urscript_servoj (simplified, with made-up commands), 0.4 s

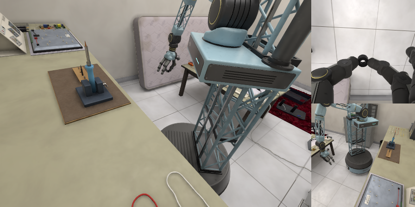R joints 85 68 8 96 -19 19 -101, 202 -633 602, 3 3 -100, 79 61 4, 18, tips 0 -22 175, 30 95 176, 0 19 177, -30 94 176. Torso joints 514. Camera 323 682 1209, -3 -79 -61, -99 -5 10
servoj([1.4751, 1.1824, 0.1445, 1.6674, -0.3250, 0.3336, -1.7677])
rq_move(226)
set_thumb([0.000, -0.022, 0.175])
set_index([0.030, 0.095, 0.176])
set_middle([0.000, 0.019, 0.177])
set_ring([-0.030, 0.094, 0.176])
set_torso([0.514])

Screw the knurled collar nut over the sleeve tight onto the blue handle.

servoj([1.4781, 1.1019, 0.1676, 1.7364, -0.3662, 0.3504, -1.8193])
rq_move(250)
set_thumb([0.000, -0.016, 0.173])
set_middle([0.000, 0.009, 0.174])
